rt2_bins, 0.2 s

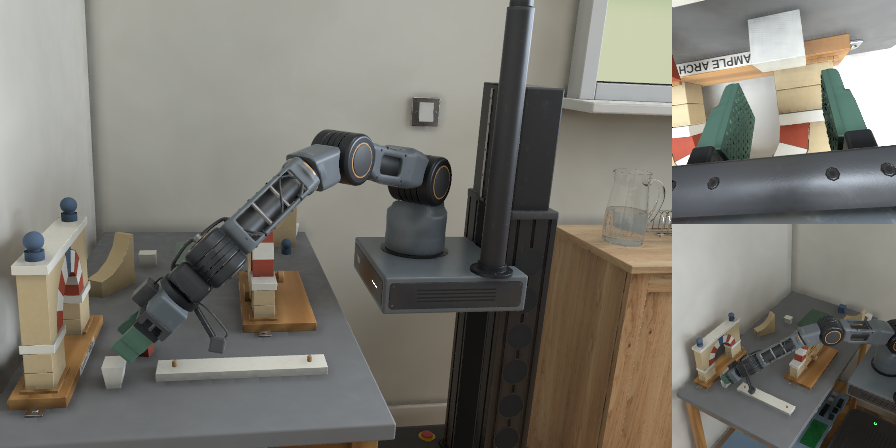R 643 425 71, 71 0 -71, 0 100 0, 54. Base. Camera 504 1375 510, -18 -95 -25, -98 17 5

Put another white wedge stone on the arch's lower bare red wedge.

0 130 128 124 128 128 128 110 128 128 128
